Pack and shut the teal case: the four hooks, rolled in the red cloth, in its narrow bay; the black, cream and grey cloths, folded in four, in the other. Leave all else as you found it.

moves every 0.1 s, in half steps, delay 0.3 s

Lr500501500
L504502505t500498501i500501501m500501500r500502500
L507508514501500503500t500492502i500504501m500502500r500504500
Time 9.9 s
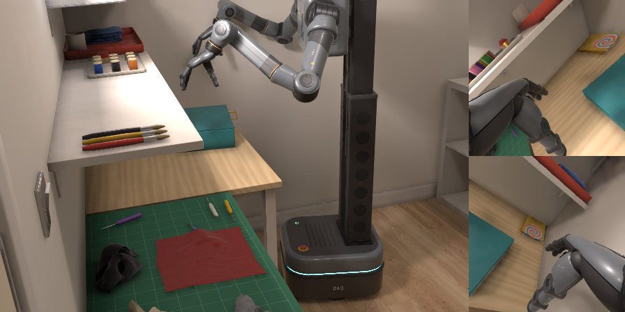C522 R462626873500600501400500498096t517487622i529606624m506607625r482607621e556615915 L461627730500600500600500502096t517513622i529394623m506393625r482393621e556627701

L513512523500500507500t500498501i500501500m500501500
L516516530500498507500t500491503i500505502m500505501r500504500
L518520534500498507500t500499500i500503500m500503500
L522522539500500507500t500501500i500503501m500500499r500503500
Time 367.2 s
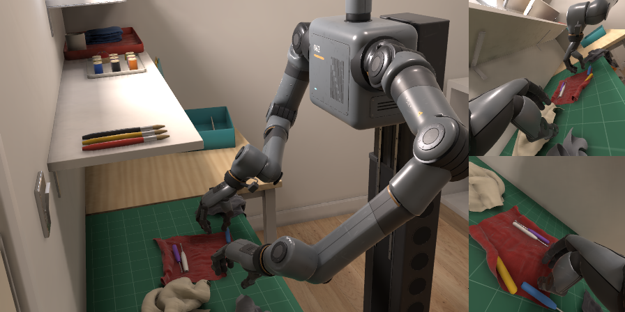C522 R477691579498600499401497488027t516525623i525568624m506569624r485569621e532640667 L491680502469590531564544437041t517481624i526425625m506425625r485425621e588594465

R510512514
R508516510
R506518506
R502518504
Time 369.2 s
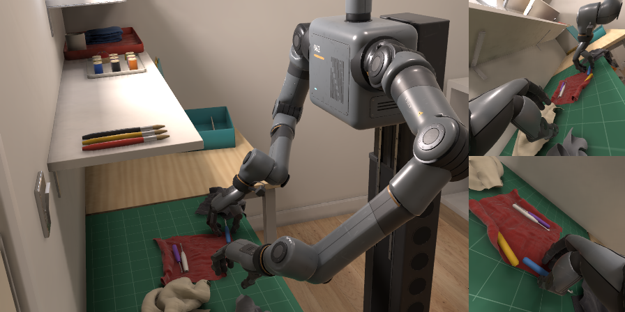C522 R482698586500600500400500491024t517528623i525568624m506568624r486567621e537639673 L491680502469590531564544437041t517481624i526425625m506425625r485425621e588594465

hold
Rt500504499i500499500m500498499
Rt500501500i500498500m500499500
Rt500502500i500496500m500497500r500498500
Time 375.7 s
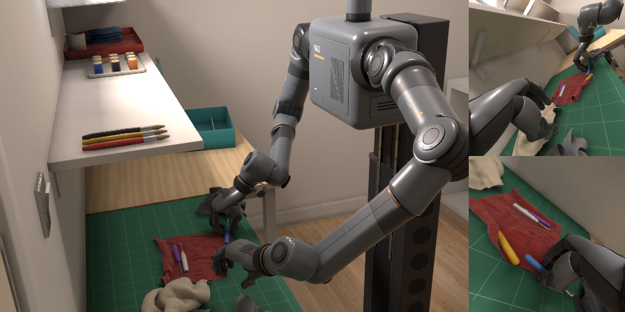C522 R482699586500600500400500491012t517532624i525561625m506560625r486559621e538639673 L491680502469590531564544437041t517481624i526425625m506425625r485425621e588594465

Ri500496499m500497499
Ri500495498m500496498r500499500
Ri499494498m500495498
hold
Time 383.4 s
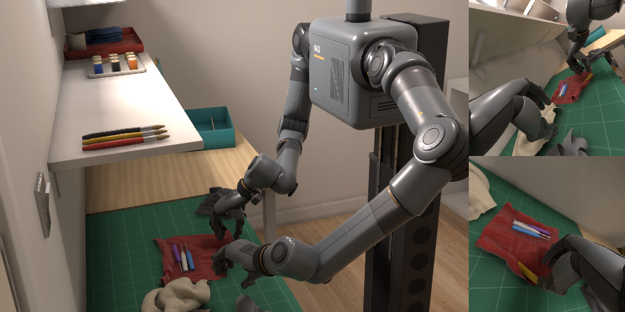C522 R484693569500600500402500522026t516526624i525568625m506568625r486568621e540647650 L491680502469590531564544437041t517481624i526425625m506425625r485425621e588594465

R500514500501500503500
R500510500
R502508501
hold
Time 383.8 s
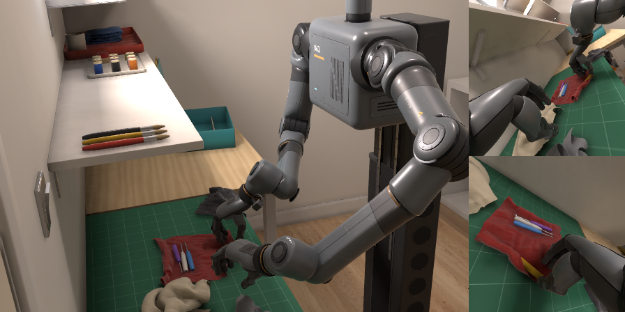C522 R485697569499600500402499522026t516526624i525568625m506568625r486568621e540647649 L491680502469590531564544437041t517481624i526425625m506425625r485425621e588594465

R500502500
hold
hold
hold
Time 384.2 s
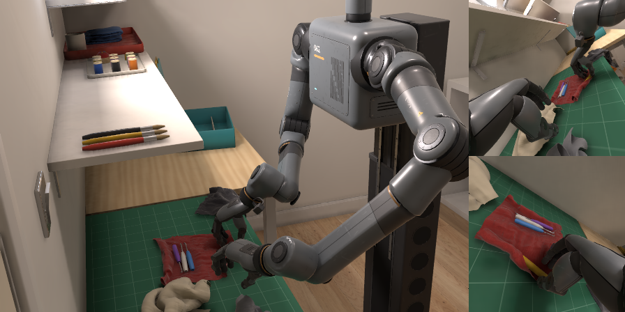C522 R485699569499600500402499522026t516526624i525568625m506568625r486568621e541647650 L491680502469590531564544437041t517481624i526425625m506425625r485425621e588594465

hold
Rt500502500i500498500m500498500r500498500
Rt501504499m500498499r500496500
Rt500502500i500498500m500497500r500498500
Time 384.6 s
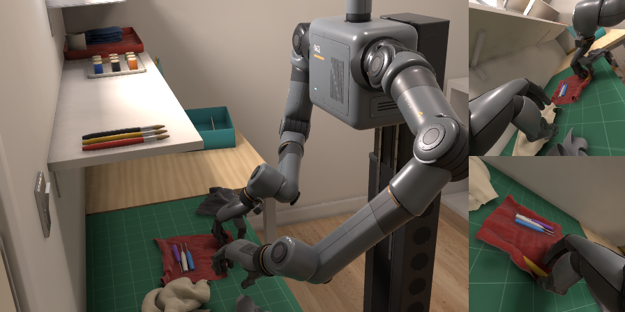C522 R485699569499600500402499522026t516526624i525568625m506568625r486568621e541647650 L491680502469590531564544437041t517481624i526425625m506425625r485425621e588594465

R502500501t500502500m500499500r500495500
R502500501501500498500t500505499i500497499m500499500
Rt500503500i500495500m500496500r500495500
Rt500503500m500495500
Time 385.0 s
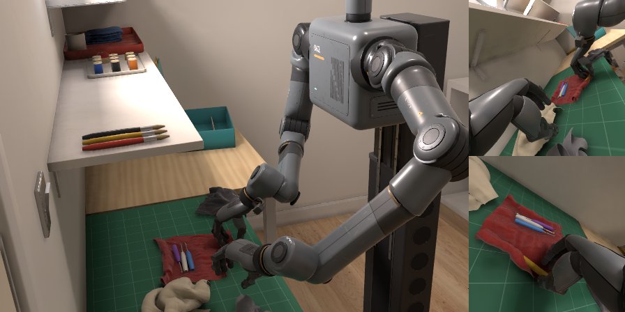C522 R485699569499600500402499522021t517528623i525566625m506566624r486565621e541647650 L491680502469590531564544437041t517481624i526425625m506425625r485425621e588594465

R503500499498500499500t500502501i500496500m500495500r500496500
Rt500503501i500495500m500495500
Rt500504500m500496500
Rt500502499i500499499m500500499r500496500
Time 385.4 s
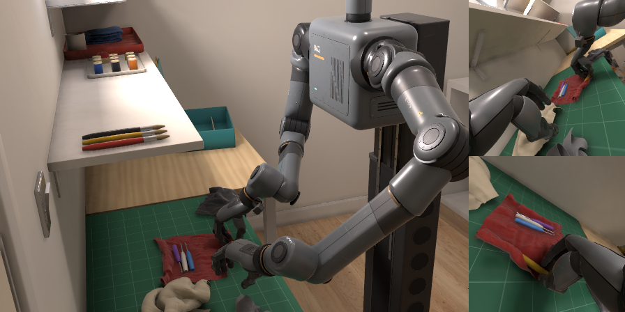C522 R485699569499600501402499522014t517532623i525562625m506563625r486560621e541647649 L491680502469590531564544437041t517481624i526425625m506425625r485425621e588594465

Rt501506498i500498499m500499499
hold
Rt501507498i500496499m500497499r500498500
hold
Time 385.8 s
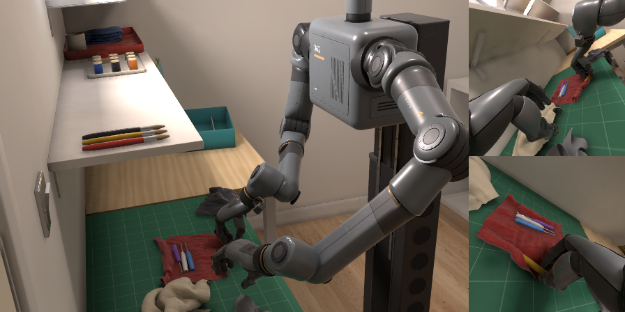C522 R486699569500600500402500522010t517533624i525559625m506559625r487557621e541647650 L491680502469590531564544437041t517481624i526425625m506425625r485425621e588594465

hold
hold
hold
hold
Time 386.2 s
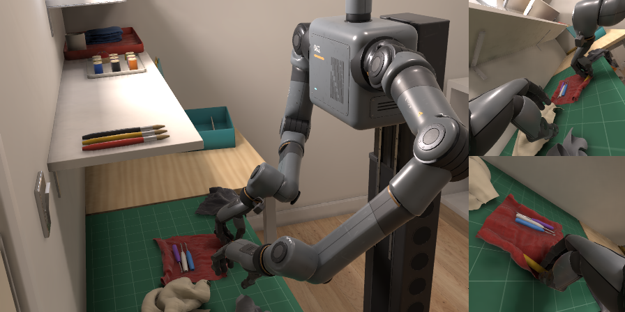C522 R486699569500600500402500522009t517534623i525559625m506559624r487554621e541647650 L491680502469590531564544437041t517481624i526425625m506425625r485425621e588594465

R498500506
R498498511
R496496514500498500500e493496517
R493496517500496500500
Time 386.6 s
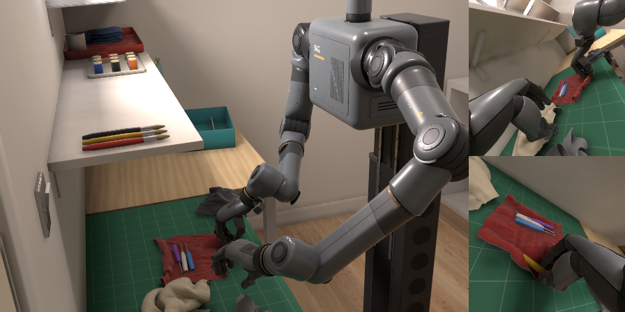C522 R486699569500600500402500522008t517534623i525559625m506559624r487554621e541647650 L491680502469590531564544437041t517481624i526425625m506425625r485425621e588594465

R491496518500496500500
R492496516500496500500
R491494511500494500500
R486494507502492501500
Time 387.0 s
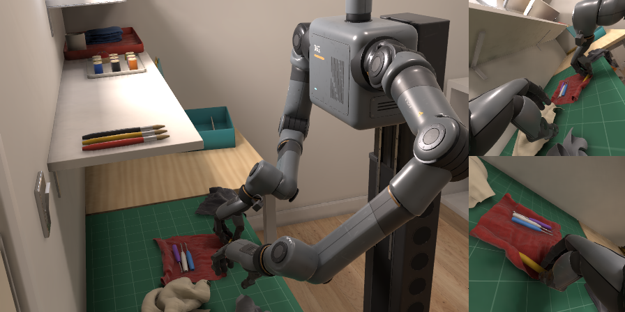C522 R485698572500600500402500521007t517535623i525558624m506559624r487554621e540646653 L491680502469590531564544437041t517481624i526425625m506425625r485425621e588594465

R480496508501488503500
R476496508499486504500
R471496507499486504500
R471496504499484504500
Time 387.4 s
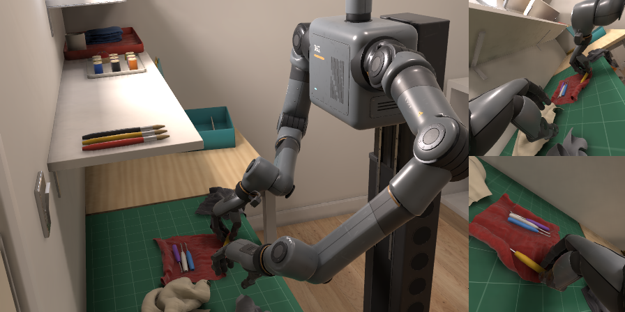C522 R482697575499600500401499516007t517535623i525558624m506559624r487554621e539645656 L491680502469590531564544437041t517481624i526425625m506425625r485425621e588594465

R473498504501484506500
R473498501500486507500
R473500501500486507500
R477500499497486508500
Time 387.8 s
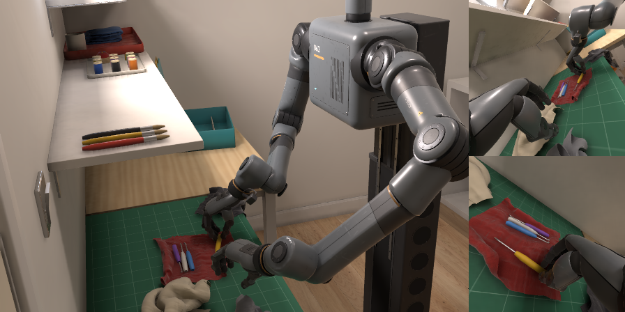C522 R476696576496600500400496505007t517535623i525558624m506559624r487554621e535644660 L491680502469590531564544437041t517481624i526425625m506425625r485425621e588594465

R476500496498486511500e481490514
R474500495498486511500e479490510
R474502495499486509500e483490508
R477500492499488509500
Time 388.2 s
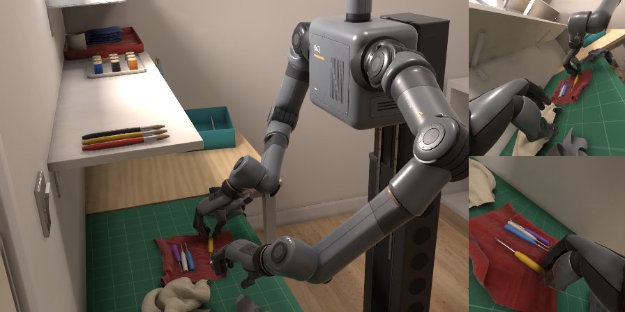C522 R470696576490600499401490494007t517535623i525558624m506559624r487554621e532642663 L491680502469590531564544437041t517481624i526425625m506425625r485425621e588594465

R478500493499490509500
R480502494498490506500
R482500495498492506500
R483500496498494506500
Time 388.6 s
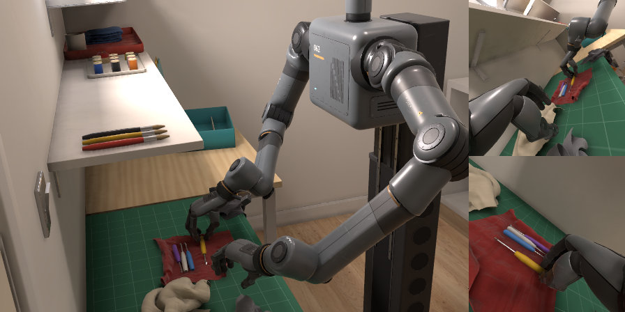C522 R465696574483598497403483483007t517535623i525558624m506559624r487554621e528640664 L491680502469590531564544437041t517481624i526425625m506425625r485425621e588594465

R485504497498494506500
R486504496498494506500
R488504497
R492502497498498503500
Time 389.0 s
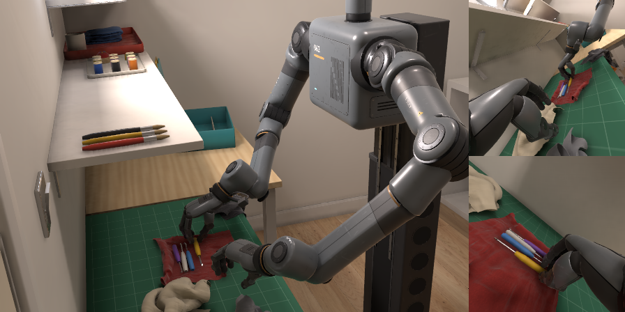C522 R460696573478597495405478478007t517535623i525558624m506559624r487554621e526639665 L491680502469590531564544437041t517481624i526425625m506425625r485425621e588594465

hold
hold
R500500500
hold
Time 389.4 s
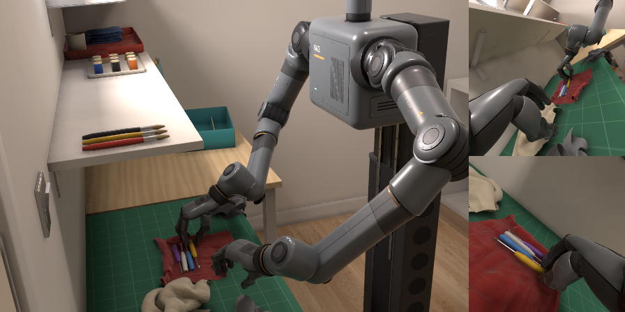C522 R458697572475597493407474475007t517535623i525558624m506559624r487554621e525639664 L491680502469590531564544437041t517481624i526425625m506425625r485425621e588594465

Rt500504499i500498499m500499500
Rt500501500i500499500
Rt500499500i500501500m500501500r500501500
Rt500498500i500502500m500501500r500502500
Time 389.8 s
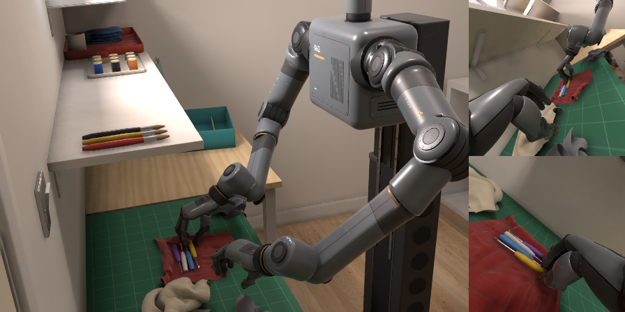C522 R458697572475597493407474475007t517535623i525558624m506559624r487554621e525639664 L491680502469590531564544437041t517481624i526425625m506425625r485425621e588594465

Ri500503500m500503500r499507500
Rt500498500r499508500
Rt500497500i500503500m500503500r499508500
Rt500497500i500503500m500503500
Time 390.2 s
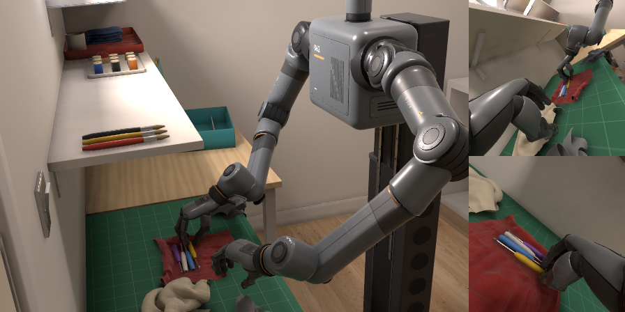C522 R458697572475597493407474475009t517534623i525559624m506559624r487555621e525639664 L491680502469590531564544437041t517481624i526425625m506425625r485425621e588594465

hold
hold
Rt500497500i500503500m500503500r500503500
hold
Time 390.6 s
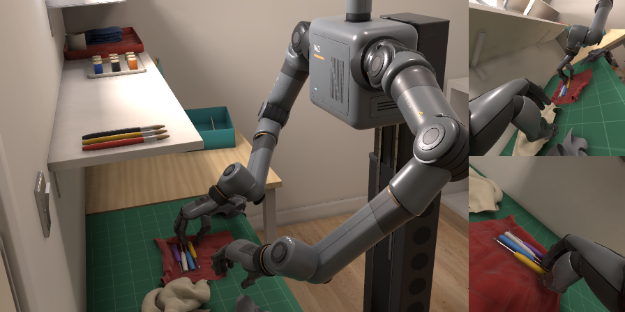C522 R458697572475597493407474475016t517531623i525563624m506563624r486564621e525639664 L491680502469590531564544437041t517481624i526425625m506425625r485425621e588594465

Rt500497500i500503500m500503500
hold
Rt500498500r500501500
Ri500501500m500501500
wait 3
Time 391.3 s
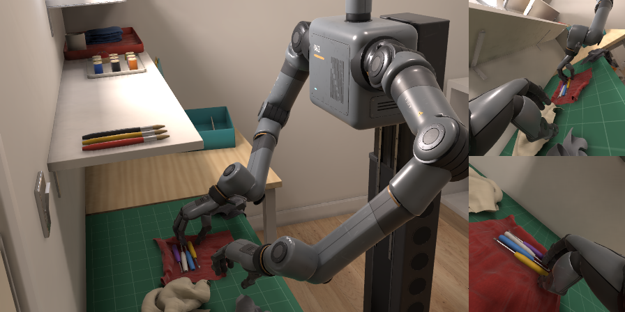C522 R458697572475597493407474475024t517527623i525567624m506567624r486567621e525639664 L491680502469590531564544437041t517481624i526425625m506425625r485425621e588594465

R501486503502498497500t500498500i500501500m500501500r500502500 L496498507498494499500
R502474504502498494500t500497500i500503500m500502500r500503500 L490496515498488499500
R501470506502498494500m500502500 L484496520497482498500
R501474506503498492500m500502500r500502500e486488514 L481496525496480495500
R498480506502496494500 L475498527497478493500
R493488507502496494500t500498500i500502500m500502500r500502500 L468500527497476493500t500501500r500499500
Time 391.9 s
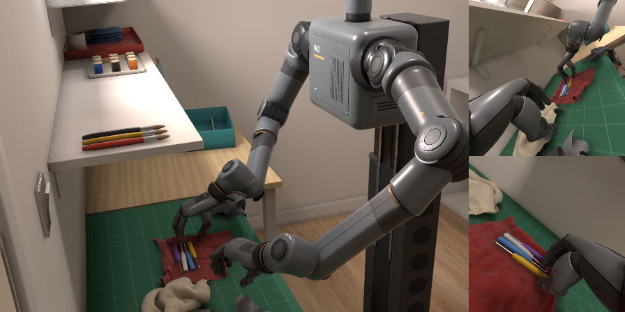C522 R458694572477597494407476474027t517525623i525568624m506569624r485569621e525638665 L490679503468590529567543439041t517481624i526425625m506425625r485425621e589595465

R484492509502496494500 L463504530497474491500
R479492510t500497500i500502500m500502500r500502500 L457506532496474488500i500499500m500499500
R473492511501498496500 L452508535496472488500
R471494512501496496500i500502500m500502500r500502500 L447508537495470489500
